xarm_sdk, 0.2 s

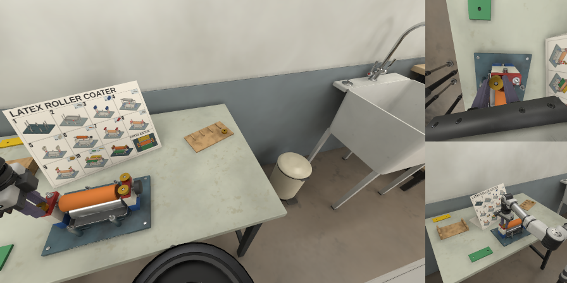R 559 374 136, 0 0 -100, 97 24 0, 28. Base. Head -15 45. Camera 248 -22 580, 68 -19 -71, -27 -96 0
arm.set_servo_cartesian([558.5, 373.8, 135.9, -179.8, -0.1, 104.1])
arm.set_gripper_position(215)
base.move(0.0, 0.0, 0.0)
head.move(-15.4, 45.2)

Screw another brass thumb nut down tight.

arm.set_servo_cartesian([558.6, 373.8, 134.9, -179.2, 0.2, 74.1])
arm.set_gripper_position(139)
base.move(-0.1, 0.0, 0.0)
